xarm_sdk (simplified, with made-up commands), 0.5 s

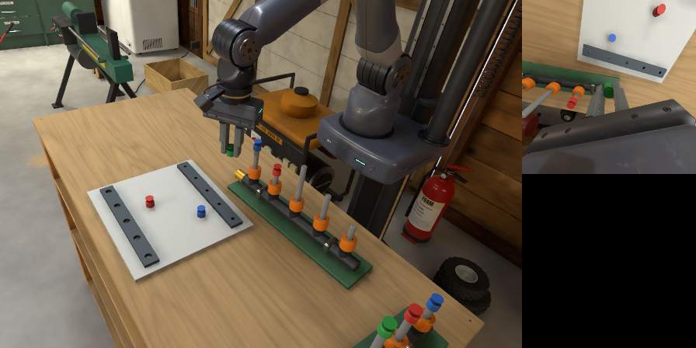R 546 -3 155, 0 -1 -100, 53 -85 0, 18. Base. Camera 920 519 577, -53 -59 -60, -79 61 10
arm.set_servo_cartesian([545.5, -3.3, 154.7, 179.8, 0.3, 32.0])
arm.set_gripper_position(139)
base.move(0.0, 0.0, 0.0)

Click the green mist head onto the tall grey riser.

arm.set_servo_cartesian([485.8, 97.4, 191.0, 180.0, 0.7, 36.7])
arm.set_gripper_position(0)
base.move(-0.1, -0.2, 0.0)
